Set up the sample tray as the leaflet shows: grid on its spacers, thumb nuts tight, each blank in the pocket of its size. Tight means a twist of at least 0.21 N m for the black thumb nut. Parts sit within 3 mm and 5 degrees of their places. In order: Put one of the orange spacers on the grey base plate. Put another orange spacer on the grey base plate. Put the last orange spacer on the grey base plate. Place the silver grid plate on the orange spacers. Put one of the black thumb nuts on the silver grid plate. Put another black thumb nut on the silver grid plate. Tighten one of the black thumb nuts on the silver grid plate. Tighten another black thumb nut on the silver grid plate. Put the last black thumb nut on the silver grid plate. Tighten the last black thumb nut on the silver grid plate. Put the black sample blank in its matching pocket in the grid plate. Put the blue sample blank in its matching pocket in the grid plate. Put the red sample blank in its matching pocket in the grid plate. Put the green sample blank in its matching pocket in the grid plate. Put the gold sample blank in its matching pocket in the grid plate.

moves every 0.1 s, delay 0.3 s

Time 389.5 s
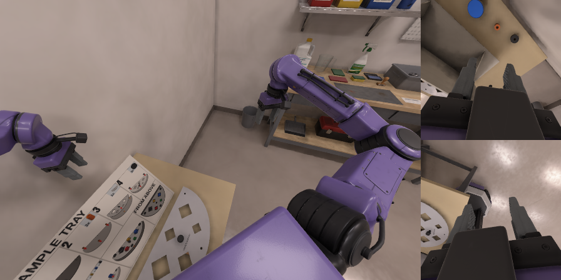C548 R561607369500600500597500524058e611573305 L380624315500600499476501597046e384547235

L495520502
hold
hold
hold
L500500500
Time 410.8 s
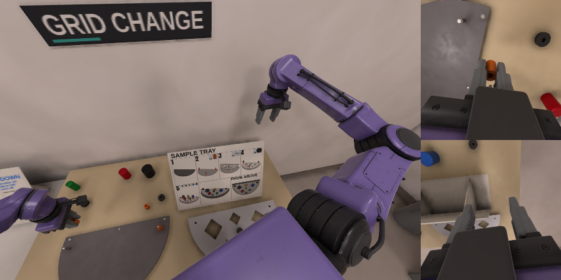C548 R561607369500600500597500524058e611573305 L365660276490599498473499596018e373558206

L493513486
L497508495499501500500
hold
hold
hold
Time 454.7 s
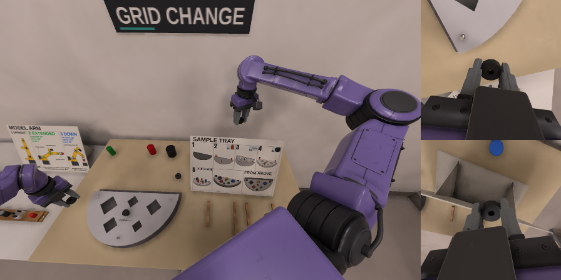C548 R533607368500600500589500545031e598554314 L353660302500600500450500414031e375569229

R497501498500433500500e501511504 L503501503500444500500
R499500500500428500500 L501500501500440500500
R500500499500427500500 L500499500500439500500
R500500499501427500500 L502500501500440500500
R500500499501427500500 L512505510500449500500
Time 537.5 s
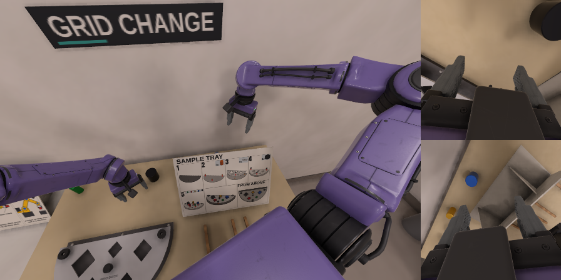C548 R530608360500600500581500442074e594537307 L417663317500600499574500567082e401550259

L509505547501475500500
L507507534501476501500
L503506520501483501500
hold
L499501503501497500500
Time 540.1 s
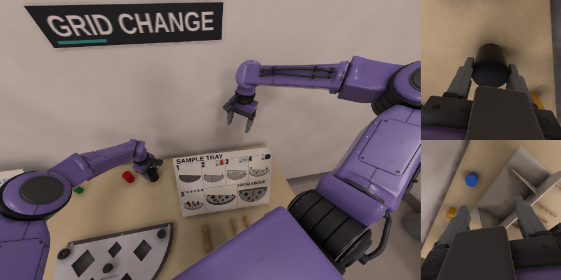C548 R530608360500600500581499442074e594537307 L422676341500600500540500592055e415572273

L501491500
L500482500
L499472500
L500468499
L500468499
L500475499
hold
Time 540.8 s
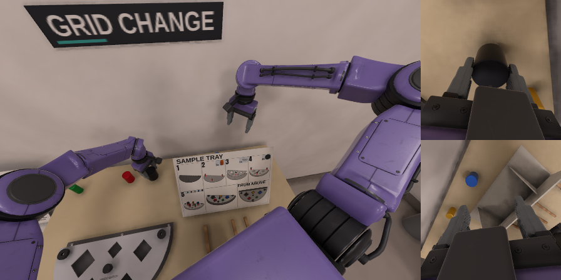C548 R530608360500600500581499442074e594537307 L422669341500600500540500592055e414567271

hold
hold
L500498500
hold
hold
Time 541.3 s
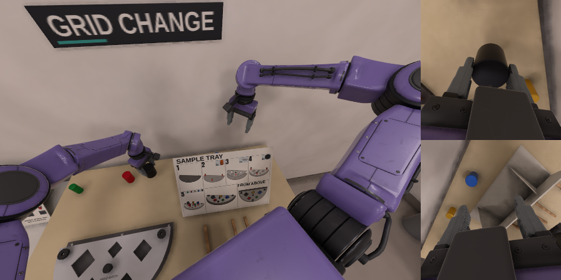C548 R530608360500600500581499442074e594537307 L422663341500600500540500592055e413563270

hold
L497494491500497500500
L493489482500494500500e491479491
L486483467500492500500e483465481
L480480455500491500500e478459473
L476481443500491500500e474456465
L473484436500491500500e473459460
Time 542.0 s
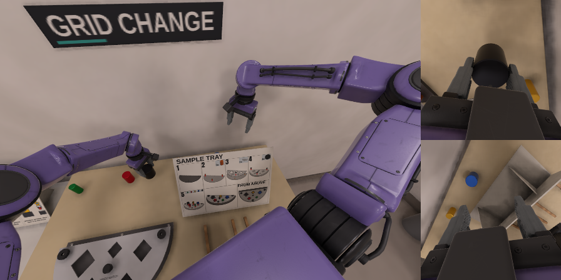C548 R530608360500600499581499442074e594537307 L420661336500600500535500594055e411558268

L473488432499491500500e474463458
L472493431499491500500e476469457
L472496431499491500500e479473457
L471498431499491500500e481476457
L472499431499491499500e483479456
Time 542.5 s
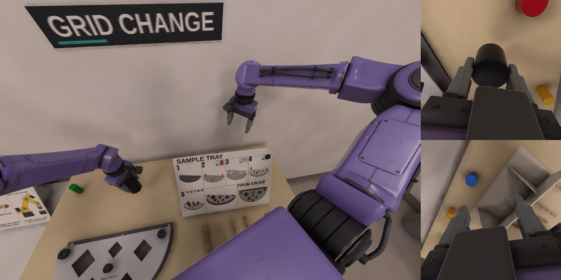C548 R530608360500600499581499442074e594537307 L409656313500600501523499597055e400542252

L471499431499491500500e485481456
L471499430499491500500e488483455
L471499430499491500500e490484454
L471499430499491500500e492486453
L472500431499491500500e494488453
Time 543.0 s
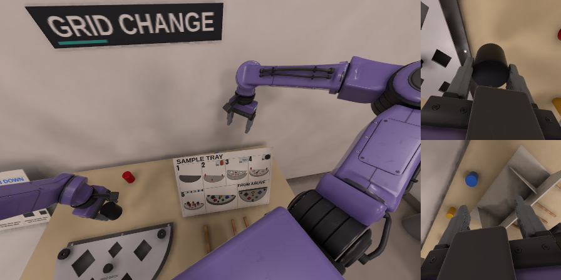C548 R530608360500600499581499442074e594537308 L397656285500600501511499599055e393533235

L473502435499491500500e496491457
L476505441499491500500e497495464
L482511455500491500500e497500480
L488515470499491500500
L494513484
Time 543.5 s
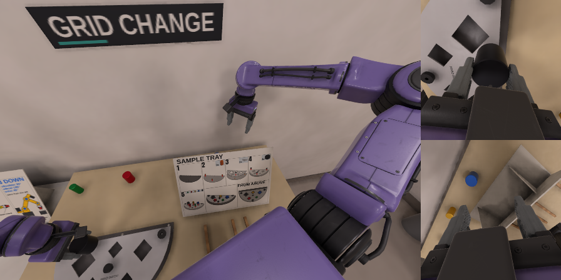C548 R530608360500600500581499442074e594537308 L386656259500600501498499600055e390529216

hold
hold
L500499499
hold
hold
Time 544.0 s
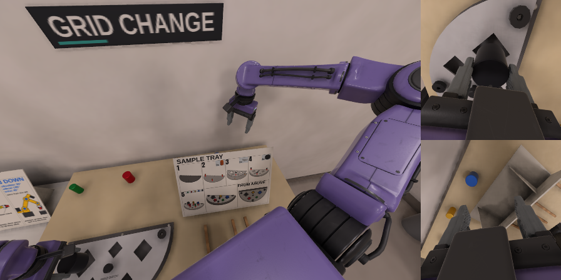C548 R530608360500600500581499442074e594537307 L383661251500600500490500600055e389530215

L500504500
L500508501
L500512501
L500513501
L500514500
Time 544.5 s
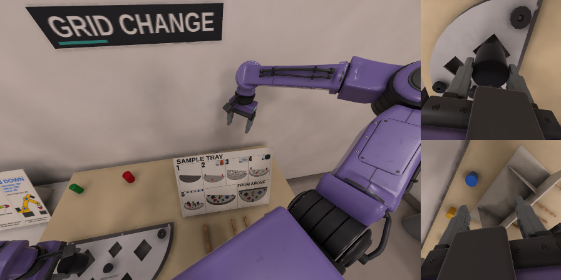C548 R530608360500600500581499442074e594537308 L383662251500600500490501599055e388531216

L501516499
L500518500
L500519500
L500517500
L501513500
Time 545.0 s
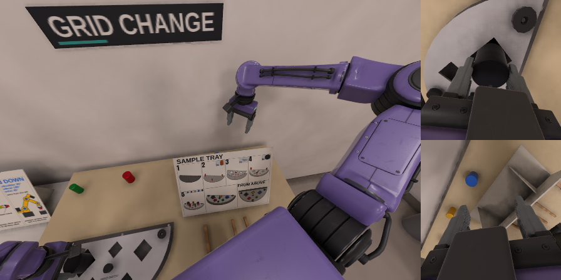C548 R530608360500600500581499442074e594537308 L383669251500600500490500599055e386535222

hold
hold
hold
hold
L500501499500500500500
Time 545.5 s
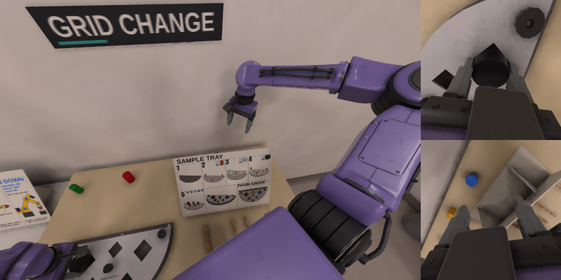C548 R530608360500600500581499442074e594537308 L383674251500600500490500599055e385538227

hold
hold
hold
L500502499500500500518
hold
L500501500
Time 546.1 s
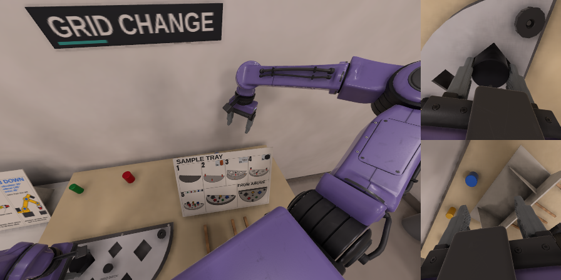C548 R530608360500600500581499442074e594537308 L383674251500600500490500599055e385538227

hold
R499504501500499500500 L500494500
R496513502500496500500 L500486500
R491525503500494500500 L500474505e506483480
R487537504500494500500 L501464515
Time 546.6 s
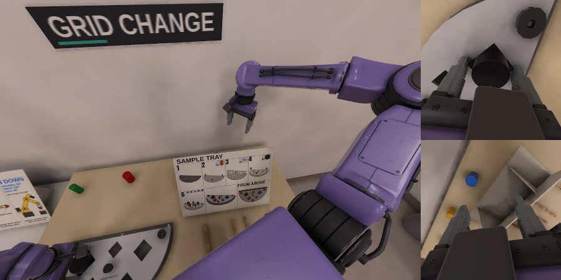C548 R530608360500600500581499442074e594537308 L383674251500600500490500600073e385538227

R484546505500495500500e485512521 L503464531500500500495
R483550507e482513523 L505473548
R482552507e480514523 L505486562
R481552508e478514523 L506496569
R481552507 L506502572
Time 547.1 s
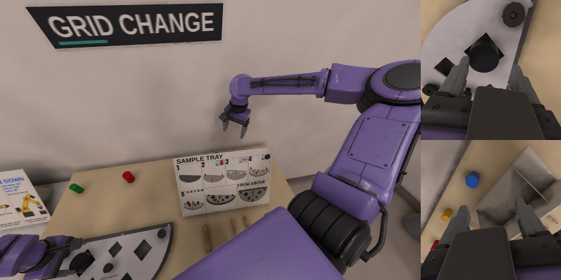C548 R525622362501600499585499448074e588541315 L383662259500600500490500599068e388532221

R481552507501500501500 L507504572
R482551506 L507504571501501500500e505525543
R482551506 L507504571e508526543
R483551507 L507504571e511527543
R483550507 L506504572e513530543
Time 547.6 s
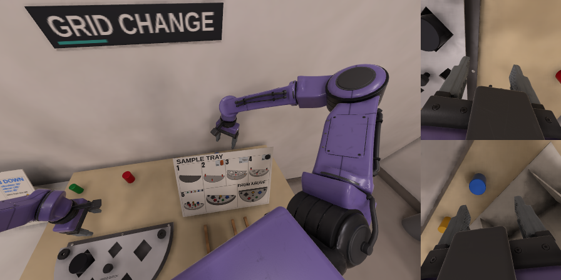C548 R519641364501600499585499448074e580545322 L386661284500600499490501599068e388538232

R485546506 L506504572e516533543
R488538505 L505505572501501500500
R492526503 L506505569
R496514502 L506504565
L505505555
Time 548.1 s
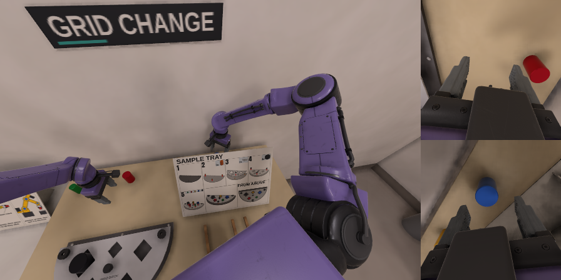C548 R512663367501600499585499448074e566555331 L389663315500600499491501600068e394552253

L504507542
L502507526
R500500499 L500505514
hold
hold
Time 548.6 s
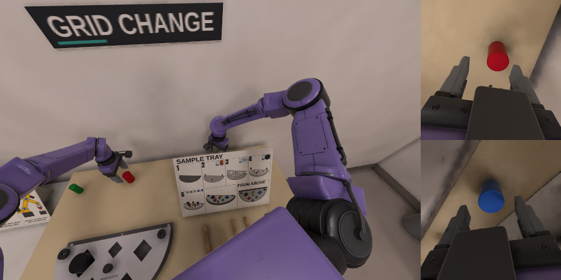C548 R510666367500600500585500448074e564557332 L391665336500600499492501600068e401566264

hold
hold
hold
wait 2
L499500500
hold
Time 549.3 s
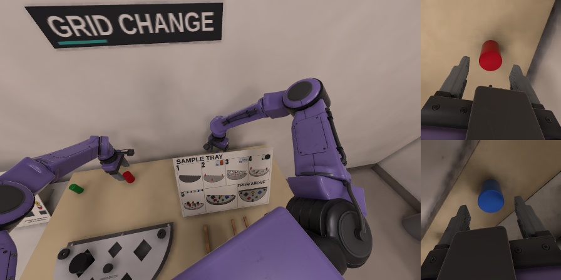C548 R511666367500600500585500448074e564557332 L391666338500600500492500600068e403569266

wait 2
R500508500 L500508499
R499516500 L501516499
R499522499e494515505 L501522499
R499523500 L501523500
R500519500 L500520500
R501514500 L500515500
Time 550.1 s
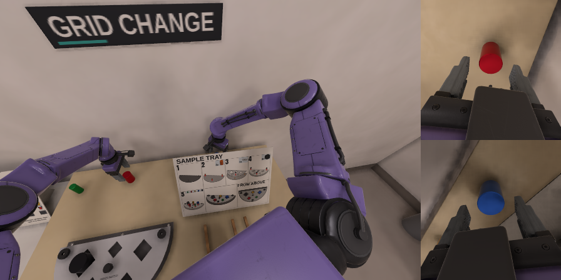C548 R510670367500600500585500448074e562559333 L391670338500600500492500600068e403572267

R500508499 L500509500
R500505499
L500502500
R500501500
hold
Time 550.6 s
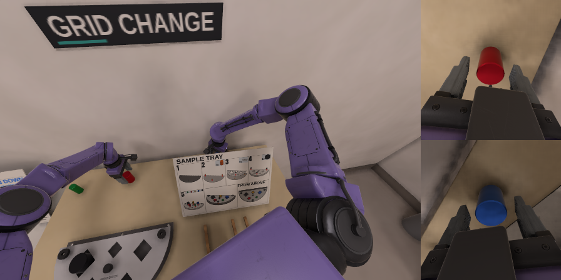C548 R510676367500600500585500448074e561563334 L391676338500600500492500600068e404577267

R500500500500500500460 L500500500500500500460
R500499500500500500460 L500500499500500500460
R500500500500500500460 L500500499500500500460
R500500500500500500490 L500500500500500500460
R500498500500500500490 L500498500
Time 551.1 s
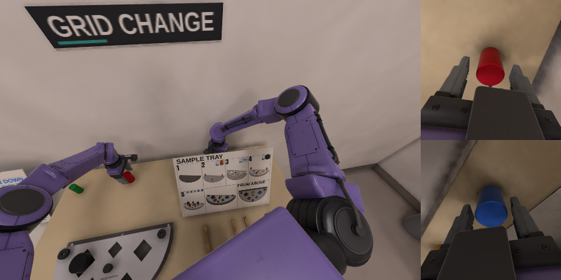C548 R510676367500600500585500448047e561563334 L391676338500600500492500600041e404577267

R500491500500500500490 L500491499
R500481500 L500482497
R499467498 L500469490e492465492
R498456496 L500460480e489452486
R497448495 L499456466
R496446494e515474488 L499458455
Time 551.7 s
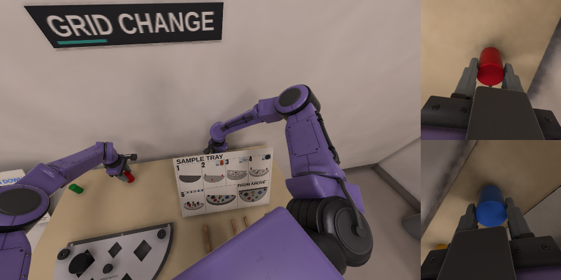C548 R511673367500600500585500448047e563560333 L391673337500600500492500600041e403573266

R494446493e514476488 L499465445499499499500
R493446493 L499472440
R494446493 L499478436499498499500
R494446493 L499483435
R494446493e509478486 L499486438e490467458
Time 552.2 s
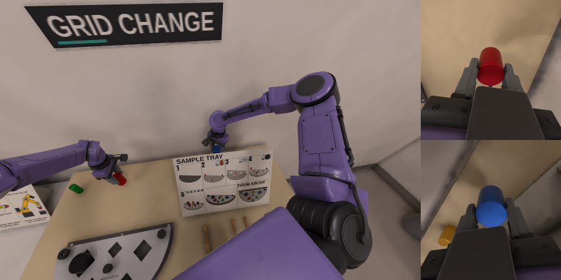C548 R509653366500600500585500448047e568549328 L390658323500600501491499600041e396550254

R494446493e508480486 L500489444
R494446494e508481486 L500491455499499500500
R494445494500499500500e505481486 L500494466
R493442493500495500500 L500496479
R492439493500490500500
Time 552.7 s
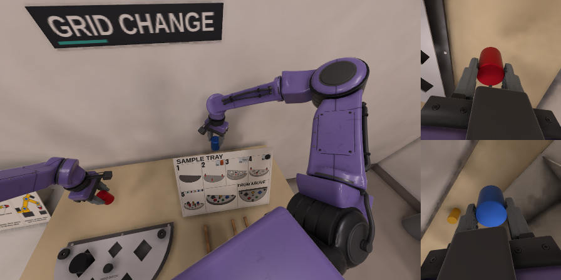C548 R506632363500600500585500448047e572540323 L389652299500600501490499599041e391537237

R492439492500486500500 L500499496
R493444493500483500500e502487489
R495453494500482500500e503493493
R496464495500482500500
R498478497
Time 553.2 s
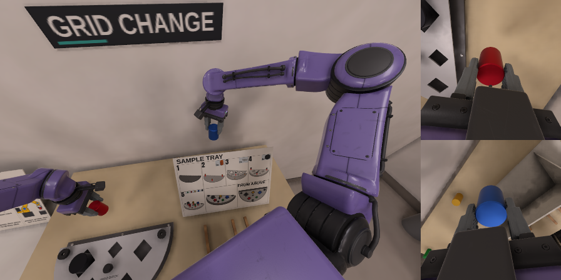C548 R504609360500600500590500457047e573533317 L389651292500600500489500599041e391535234

R499489499500493500500
hold
hold
hold
hold
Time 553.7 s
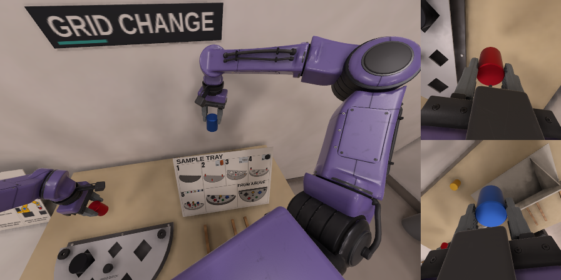C548 R502598359500600500597500475047e574532316 L389651292500600500489500599041e391535234

hold
hold
L501499499
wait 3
B499500499
B495500493
B486500479
L501498499 B474501461
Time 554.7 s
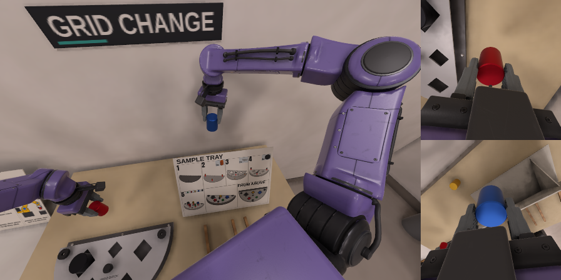C548 R502598359500600500597500475047e574532316 L389651292500600500489500599041e391535233

R504497496 B464502441
R507496495 L505495497 B456504426
L505496498 B450505418
L503498500 B445505414
B444506415
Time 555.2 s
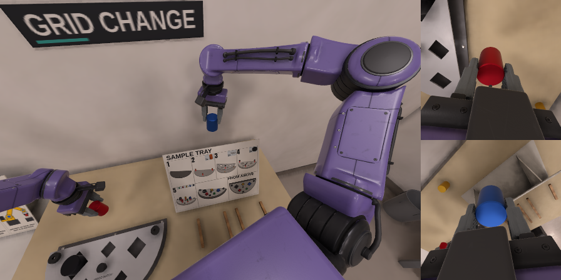C548 R503598359500600500597500475047e575532315 L390651292500600500489500599041e392535233

B445506416
B449506422
B454505434
B462504447
L498500500 B472503463
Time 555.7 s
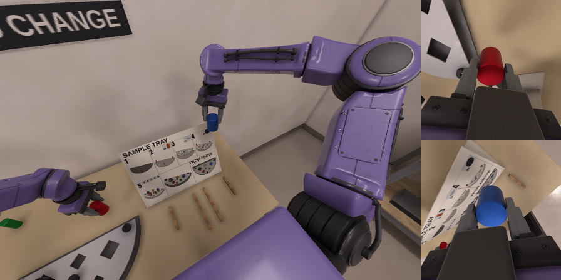C548 R503597359500600500597500475047e574532316 L390650292500600500489500599041e391535234

B483502479
R495500501 L496501500 B493502495
R495500502 L496501500 B499502508
B501502519
B501502530
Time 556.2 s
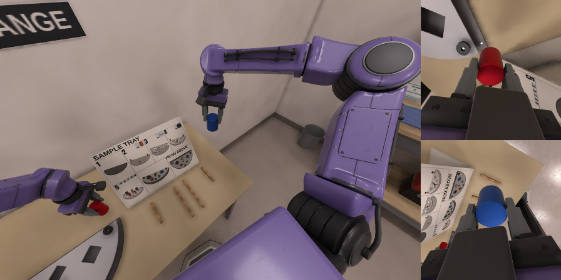C548 R503597359500600500597500475047e573532316 L389650292500600500489500599041e390535235

R499498498 B500502541
L500498497 B500502552
L499499497 B500502561
R498498499 B500502569
R498499500 B500502575
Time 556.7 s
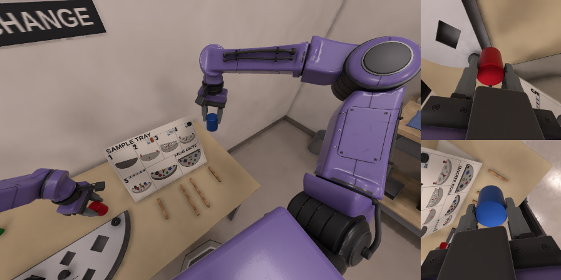C548 R502598359500600500597500475047e575532314 L389650291500600500489500599041e391535235

B500502580
B500502584
R500498498 L500499498 B499502586
B499502587
B499502585
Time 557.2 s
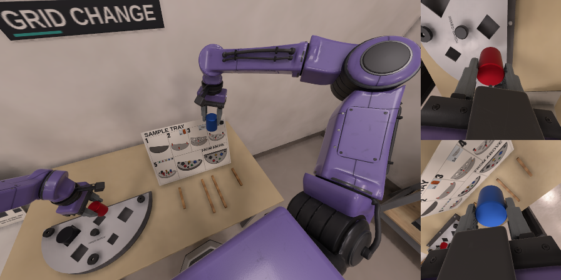C548 R502598359500600500597500475047e576532313 L389651291500600500489500599041e392535236

B499502582
B499502577
B499502571
B499502563
L501498500 B499502554
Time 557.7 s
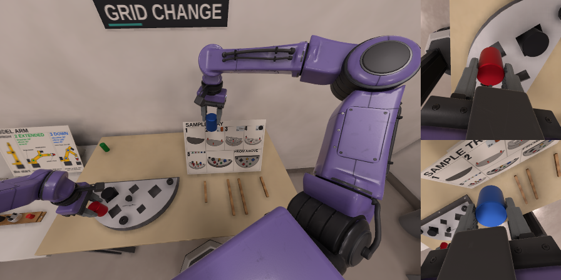C548 R502598359500600500597500475047e573532316 L389651291500600500489500599041e391535233

B500502545
R502499500 B500502534
L501499501 B500502522
R503499500 L502499501 B499502510
hold
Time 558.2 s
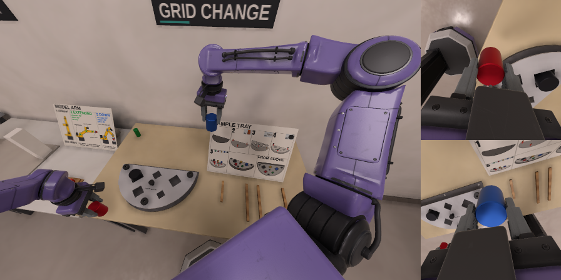C548 R502598359500600500597500475047e573532316 L389651291500600500489500599041e391535233

hold
hold
L500499500
hold
hold
